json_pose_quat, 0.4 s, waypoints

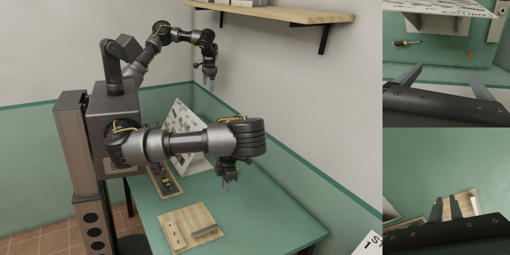R 446 -200 143, 0 1 -100, 5 -100 -1, 18. L 537 397 365, 0 0 -100, -5 100 0, 110. Base. Camera 120 -973 874, 20 86 -48, 97 -22 1
{"right": {"position": [0.446, -0.200, 0.143], "rotation": [0.003, -1.000, -0.023, -0.001], "gripper": 0.018}, "left": {"position": [0.537, 0.397, 0.365], "rotation": [0.001, 0.023, -1.000, 0.001], "gripper": 0.110}, "base": [0.000, 0.000, 0.000]}

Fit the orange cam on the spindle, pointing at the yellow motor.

{"right": {"position": [0.446, -0.199, 0.143]}, "left": {"position": [0.536, 0.517, 0.346], "rotation": [0.000, 0.075, -0.997, -0.001], "gripper": 0.053}}
